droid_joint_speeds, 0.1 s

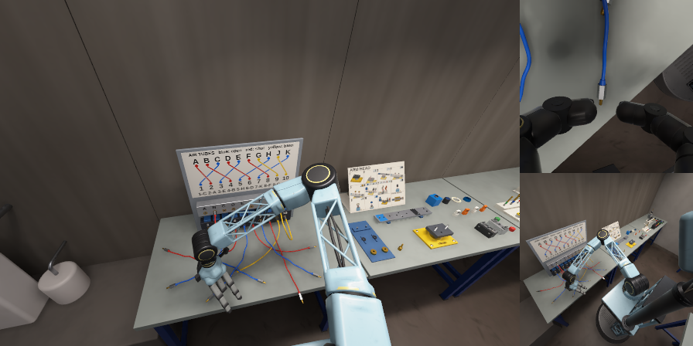R joints 17 79 69 122 -91 66 -118, 492 320 98, 1 1 -100, -75 -66 -1, 19, tips 0 -22 158, 30 123 159, 0 20 160, -30 125 156. Torso joints 687. Base. Head -9 36. Camera 27 190 1004, 80 -12 -58, -15 -99 0

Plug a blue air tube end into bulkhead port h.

[-0.06, 0.22, -0.26, -0.12, -0.34, -0.10, 0.11, 0.88, 0.000, 0.000, 0.000, 0.000, 0.000, 0.000, 0.000, 0.000, 0.000, 0.000, 0.000, 0.000, 0.004, 0.000, 0.000, 0.00, 0.00, 0.00]
